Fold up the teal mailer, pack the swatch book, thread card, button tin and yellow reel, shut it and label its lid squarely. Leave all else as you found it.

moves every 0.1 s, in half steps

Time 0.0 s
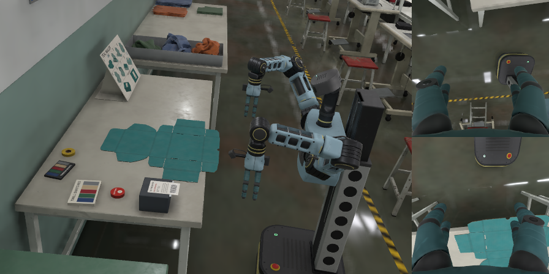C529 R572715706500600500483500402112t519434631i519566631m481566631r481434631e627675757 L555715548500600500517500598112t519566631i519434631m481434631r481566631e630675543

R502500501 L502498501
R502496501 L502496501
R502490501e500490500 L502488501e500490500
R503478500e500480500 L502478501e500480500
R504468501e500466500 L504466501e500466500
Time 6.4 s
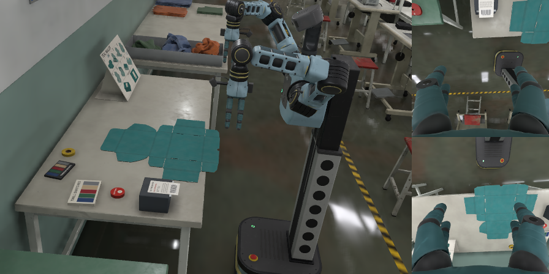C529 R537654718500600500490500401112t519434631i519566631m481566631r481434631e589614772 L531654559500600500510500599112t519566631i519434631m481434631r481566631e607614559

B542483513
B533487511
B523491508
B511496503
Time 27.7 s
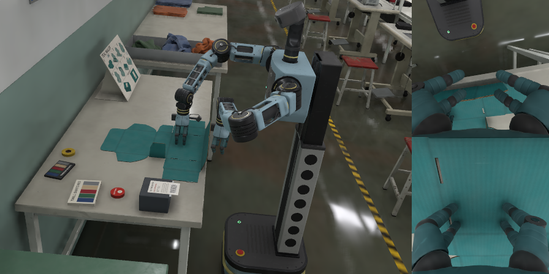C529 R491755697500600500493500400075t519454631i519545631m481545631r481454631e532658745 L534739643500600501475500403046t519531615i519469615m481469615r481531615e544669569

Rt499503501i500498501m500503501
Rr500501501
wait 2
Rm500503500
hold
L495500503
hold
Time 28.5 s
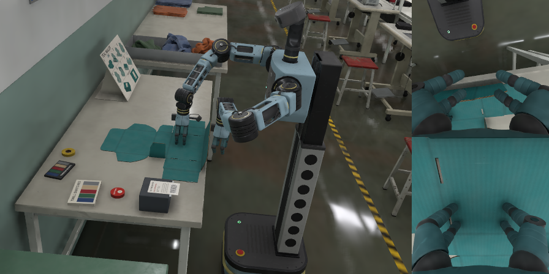C529 R491755697500600500493500400075t519454631i519545631m481546631r481455631e532657745 L534738643500600500476500403046t519531615i519469615m481469615r481531615e544669569

hold
L494502501
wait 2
Ri500499501 L496536502
L496570502
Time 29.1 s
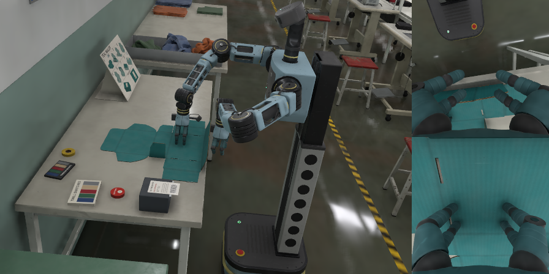C529 R491755697500600500493500400075t519454631i519545631m481546631r481455631e532658745 L534741643500600500476500403046t519531615i519469615m481469615r481531615e544669569

L497586500
Rr500500501 L494576498500504500500
Ri500499500 L471550482500524500500e501502498
L446526469500548500500
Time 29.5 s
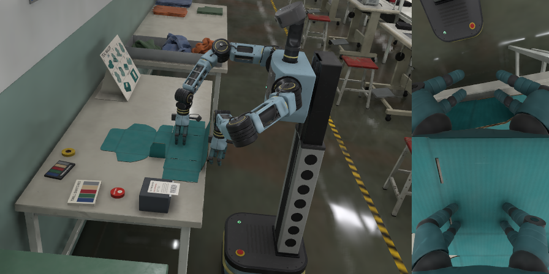C529 R491755697500600500493500400075t518455631i519545631m481546631r481455631e532658745 L531753642500600500468500405046t519531615i519469615m481469615r481531615e543675571

L429508463500576500500
L430502472500598500500
Rm500504500r500499500 L436498487500612500500
Rr500500499 L443496503500616500500
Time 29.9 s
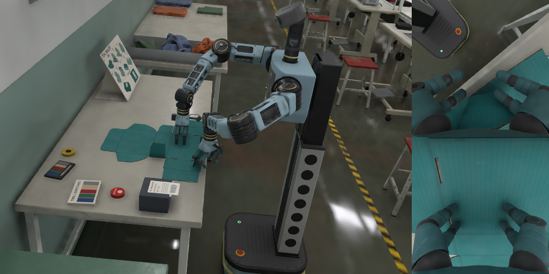C529 R491755697500600500493500400074t518455631i519545631m481545631r481454631e532658745 L520753637501600500421501438046t519531615i519469615m481469615r481531615e543671570

Rt500502501r500500499 L456492516499612502500e474484525
L470490527499604502500e473484527
Rt500501500 L485486531499588502500e476488527
Ri500500501m500504500 L495486535500570500500i500501500m500501500r500499500e478488524
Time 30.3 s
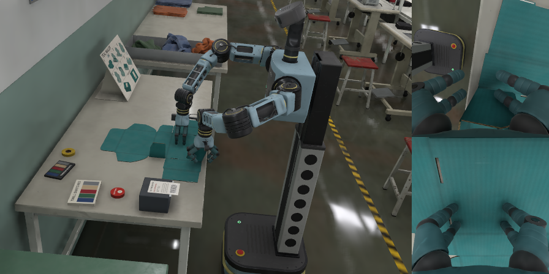C529 R491755697500600500493500400074t518455631i519545631m481545631r481454631e532658745 L516752640500600500401500488046t519531615i519469615m481469615r481531615e539668574

L501490537500542500500t500497499i500505499m500505499r500495499e480496525
Rt500501501r500500501 L500496541t500495498i500509497m500509497r500491497e478500531
L500500544t500492497i500512495m500512495r500488495
L498504547t500495497i500508496m500508496r500491496
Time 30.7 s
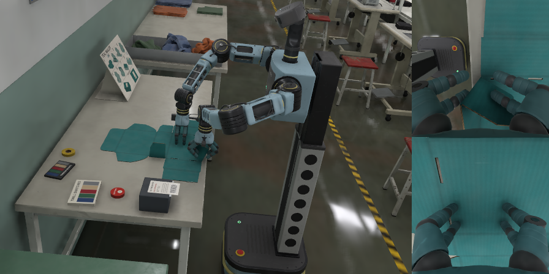C529 R491755697500600500494500400074t518455631i519545631m481546631r481454631e532658745 L516750648500600500400500507031t519525613i519478612m481476613r481523612e535668579

L499504546t500496498i500506497m500507496r500493497
L500504544t500500499i500501500m500503499r500498499
Ri500501501 L504504537
L506504531t500497498i500500499m500501498r500500498
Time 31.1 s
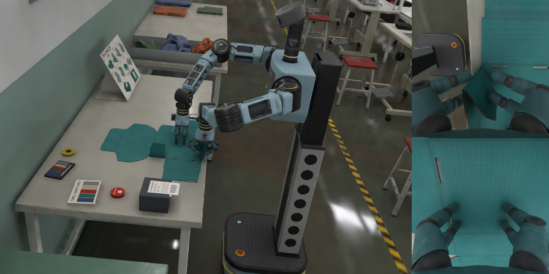C529 R491755697500600500494500400074t518455631i519545631m481546631r481454631e532658745 L517751655500600500400500507027t519523611i519480611m481480611r481520611e532669585

Rt501501500 L508504522i500500498m500501497
L507502516t500494498i500503498m500503498r500498498
Rt501500500 L505502509t500498498i500505497m500505498r500495498
L502502507t500497497i500508496m500507497r500492496
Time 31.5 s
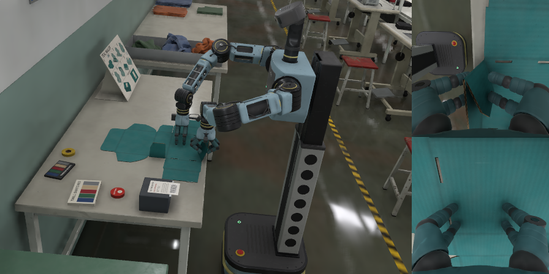C529 R491755697500600500494500400074t519455631i519545631m481548631r481454631e532658745 L518751657500600500400500506020t519518609i519483609m481482609r481519609e531670587

Ri500501500m500501500 L497502503t500496497i500509495m500509495r500490495
Rt500500501m500499500 L493502502t500496497i500509495m500508495r500491494
Ri500502501m500498500 L493500502t500495498i500508496m500508496r500492496
Ri500502501m500497500 Li500507497
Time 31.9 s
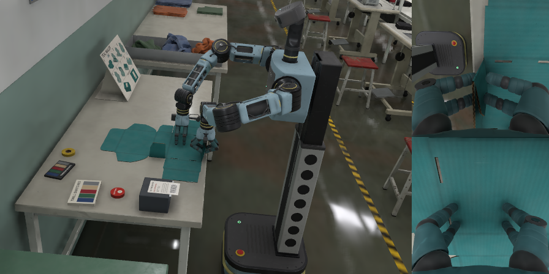C529 R491756697500600500494500400074t519454631i519545631m481548631r481454631e531658745 L518751657500600500400500506008t519514606i519490606m481489605r481512606e531670587

Lt500497499i500505498m500505498
Ri500503501m500496501 Lt500501503i500495504m500495504r500503504
Rr500502501 Li500494504m500494504
Rm500496501 Li500493504m500494505r500503504
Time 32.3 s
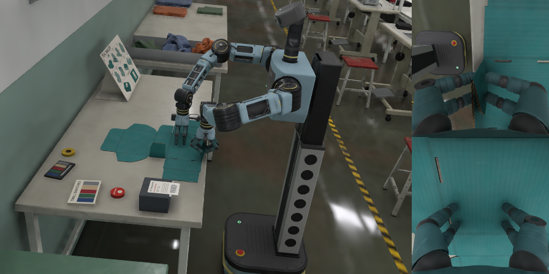C529 R491755697500600500494500400074t519454631i519545631m481548631r481453631e531658745 L518751658500600500400500506012t519514609i519486609m481486609r481514609e531670587

Ri500504501 Li500495502m500497502
Rm500495500 Li500498500m500500501r500502501
Rm500494500 L499504502i500501499m500501499
Li500502499
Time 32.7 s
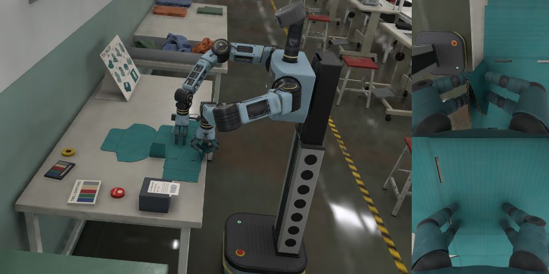C529 R491755697500600500494500400074t519454631i519545631m481546631r481454631e531658745 L518751658500600500400500507014t519514609i519484610m481484610r481516610e531670587

Rr500502500 Lm500502498r500499500
Ri500504500
Rt500500499 Lr500499499
Ri500505500 Lr500499499
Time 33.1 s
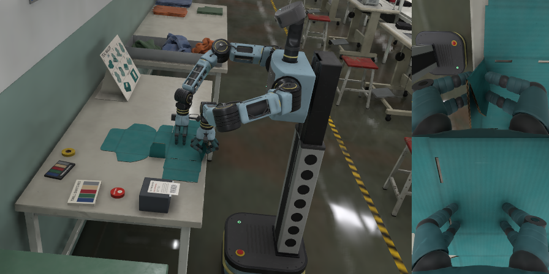C529 R491756697500600500494500400074t519454631i519545631m481545631r481454631e531658745 L518751658500600500400500507013t519514609i519485609m481485609r481516610e531670587

Lr500499499
Ri500505501 L497484500t500508500i500493499m500492499r500508499
Rt500500501m500497501r500502501 L497452497i500493500m500491499r500509499
L495426491501494498500t500507500m500491499r500509499
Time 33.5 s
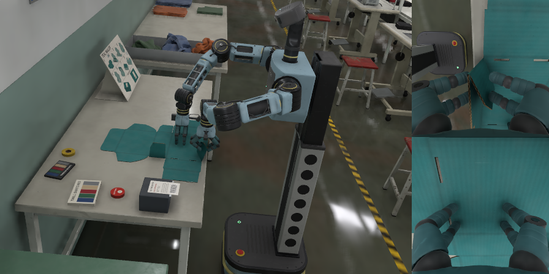C529 R491756697500600500494500400075t519455631i519545631m481545631r481454631e532658745 L518747657500600500400500506026t519521609i519479609m481479609r481522609e531669587

Rm500498501 L488416483507482498500i500497500m500496500r500506499
Rr500502501 L480434471511462496500m500500501r500503499
Rt499499501 L470462460518442494500r500499500
Ri500505500 L464486452520426491500r500498501e546498437
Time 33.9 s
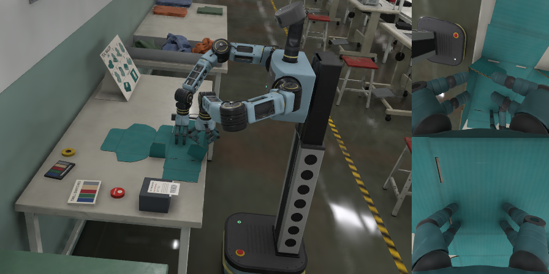C529 R491755697500600500494500400074t519455631i519545631m481545631r481454631e532658745 L515736652500600508402502482029t519523609i519478609m481477609r481524609e535665578

L462500448523420488500e551502438
L462504448525418485500e554500441
R499526504 L462504448525418482500r500499500
Ri500506500r500503501 L461504447523418478500
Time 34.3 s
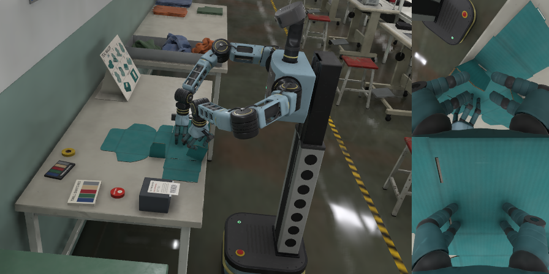C529 R491755697500600500494500400074t519455631i519545631m481545631r481454631e532658745 L510736644502598522419514443029t519523609i519478609m481477609r481523609e545665568

L461504447523418475500
L459504449523420472500
Rt499498500m500499501 L459504449522422469500
L459512446522428469500
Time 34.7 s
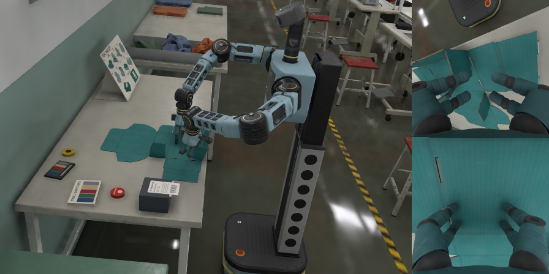C529 R491755697500600500494500400075t518455631i519545631m481545631r481454631e532658745 L502736634503592539465537414029t519523609i519478609m481477609r481523609e552666562

L460524439518438471500
Rm500499500 L460546429513454477500
Rt500498500r500503500 L456570418507474488500
L461586422502488494500
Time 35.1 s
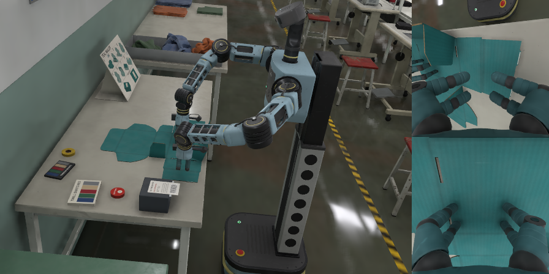C529 R491755697500600500494500400075t518454631i519545631m481545631r481454631e532657745 L495745621504588547493547412029t519523609i519478609m481477609r481523609e555669560

Ri500506500 L471590440
L483578463
Ri500507499m500499500 L491562485
Rm500500501 L495540503
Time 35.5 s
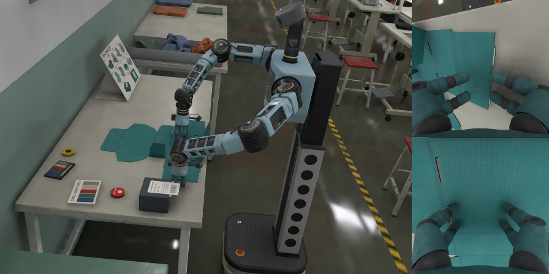C529 R491755697500600500494500400076t518454631i519546631m481545631r481454631e532658745 L493758614504588547494547412029t519523609i519478609m481477609r481523609e553674563

Rm500500501 L498520522
Rm500500501 L500508526
Rt500499500i500497501 L499504520
Ri500495501m500501501 L499500514503500500500
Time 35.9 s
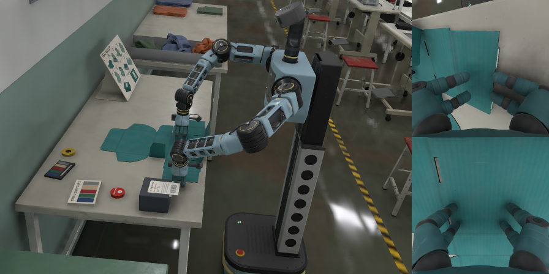C529 R491756697500600500494500400081t518453631i519550631m481544631r481453631e531657745 L493759616503589546494547412030t519523609i519478609m481477609r481523609e552675564

L499494514506502499500
Ri500495500m500502501 L499486514511502499500
Ri500494500 L499476514514500499500t500498500
Rt500501501i500494500m500503501r500505501 L499468517514500499500t500498499i500502499m500503499r500497499
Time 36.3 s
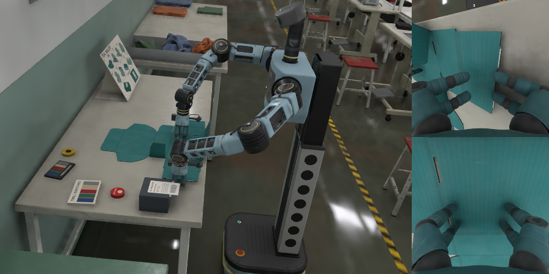C529 R491756697499600500494500400079t518453631i519548631m481544631r481453631e532657745 L493756617503586552494552415032t519526610i519478609m481477609r481526610e553674563

Ri500494501 L501460521t500496498i500505498m500505498r500494497
L500454531
Rm500504501 L501448540m500503498
L501450552t500499500i500500499m500500499r500498500e496480499
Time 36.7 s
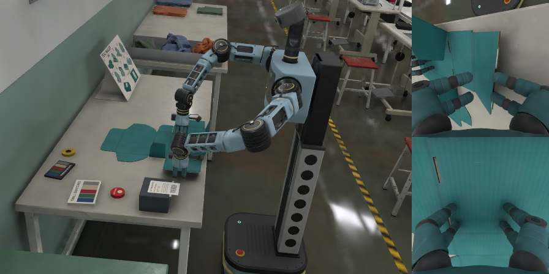C529 R491755697500600500493500400078t518453631i519547631m481544631r481453631e532657745 L493747620503585553494553416026t519523608i519482607m481482607r481523608e554672561

Rt500503501r500506501 L502452564t500501502i500497501m500498501r500501502e490480502
Rt500503500i500495500 L500470541t500502502m500497501r500502502
Rm500505500 L496498492t500503503i500496501m500496501r500503503
Ri500494500r500505500 L494534451
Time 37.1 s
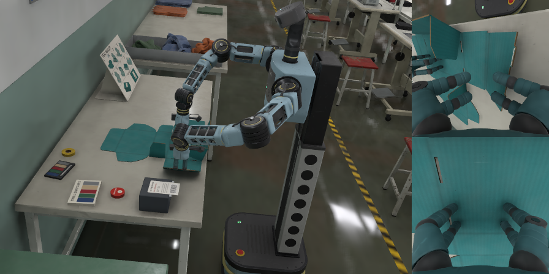C529 R491755697499600500493500400076t518454631i519546631m481546631r481455631e532657745 L493742625504585553494553416030t519525609i519479608m481479608r481525609e554669561

L493566435t500501501i500496501m500495501
Rm500503501 L495578452m500496502
Ri500494501 L497572485
Rr500504501 L499548514500500500500i500498501
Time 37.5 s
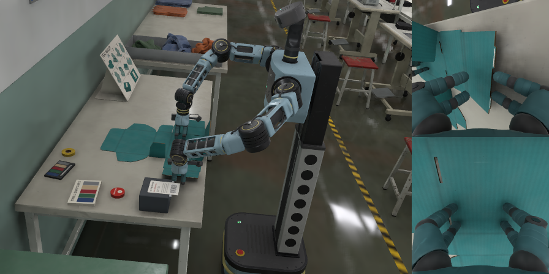C529 R491756697499600500493500400076t518454631i519546631m481546631r481455631e532657745 L493755617504584555494555417034t519526610i519476609m481475610r481526611e554673562

L500524531
L501492537r500499499
Rt500502501r500503501 L501460537
L500428538
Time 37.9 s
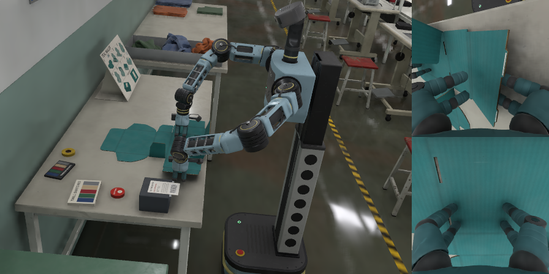C529 R491755697499600500493500400076t519454631i519545631m481545631r481455631e532657745 L493754622504584554494555416035t519526610i519475610m481475610r481526610e553674563

L500408544
L502400558
Ri500496501 L503400572504500498500
Rm500505500 L504406591507500498500
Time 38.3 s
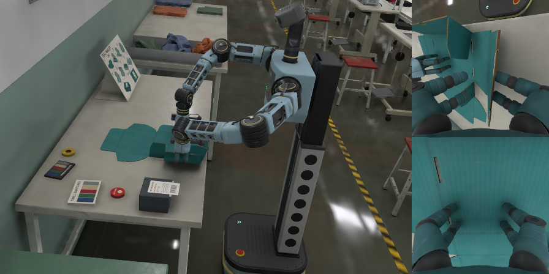C529 R491755697499600500493500400075t519454631i519545631m481545631r481454631e532657745 L494735632503583555494555417035t519526610i519475610m481475610r481526610e553669562

Rt501503501 L505418605513500497500
L506436616517502498500e468492523
L507454622523502498500e462500531
Rt500503501i500496501 L505478623527500499500e461510535
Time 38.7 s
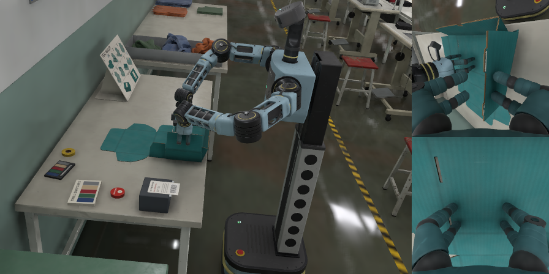C529 R491755697500600500494500400075t519454631i519545631m481545631r481455631e532657745 L495724652505577563494563423035t519526610i519475610m481475610r481526610e547667565

Rm500505500 L506504619527500499500
L506528603
Rt500503500 L504550581504500498500
Ri500497500r500502500 L501552552496500499500
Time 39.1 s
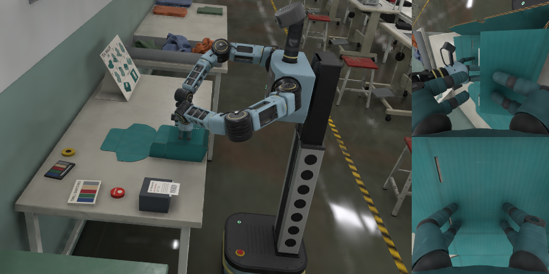C529 R491755697500600500493500400075t519454631i519545631m481545631r481455631e532658745 L496728669506572569495570428035t519525610i519475610m481475610r481525609e541671573

L500542528
Rt500503500 L495514509487500503500t500513510i500487510m500487510r500514511
Rm500505500 L486486491472500503500t500524521i500480521m500480521r500526523
Ri500496501r500501501 L478458479451500504500t500523522r500527522
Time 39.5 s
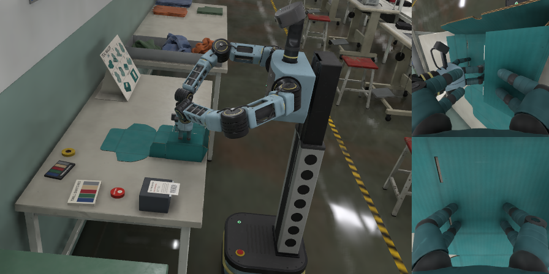C529 R491755698499600500493500400076t519454631i519546631m481546631r481456631e532658745 L496729671505579561494561421061t519538625i519461624m481461624r481538625e537670577

L470438470431500506500t500512515i500489512r500516515
L464430465422498506500t500505506r500507506
Rr500500501 L462426464422498506500t500503501i500501502m500501502r500502502
L467434468431498506500t500497498i500509501m500508501r500491499
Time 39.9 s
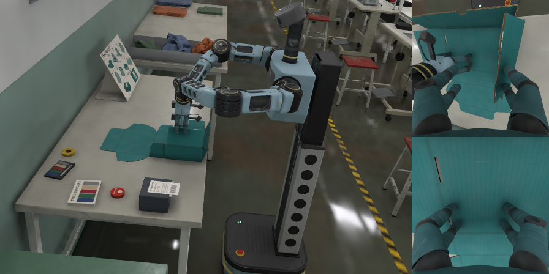C529 R491755697499600500493500400075t519454631i519546631m481546631r481455631e532657745 L491719665502596527493527404078t519548634i519454631m481455631r481550634e530655586

L476448475445500504500t500495497i500512500m500511500r500490498
Rt499503501 L483466483462500502500i500508500m500508500r500490498
Rr500499501 L489482491479500501500t500497499i500506500m500506500r500493498
Lt500502499i500491500m500491500r500505498
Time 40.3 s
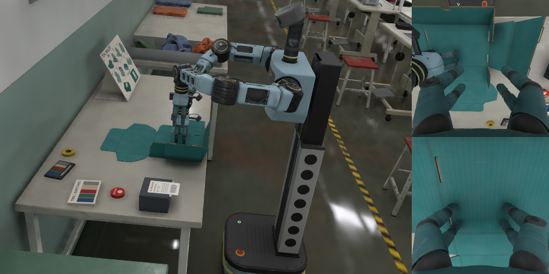C529 R491755697500600500493500400075t519454631i519546631m481546631r481455631e532657745 L488712660500600501493501400063t519543632i519465631m481464631r481539632e527648596

hold
hold
R502510507t499500501i500499501m500508499r500495500 L499514504
R503494513i500500501 L500526510
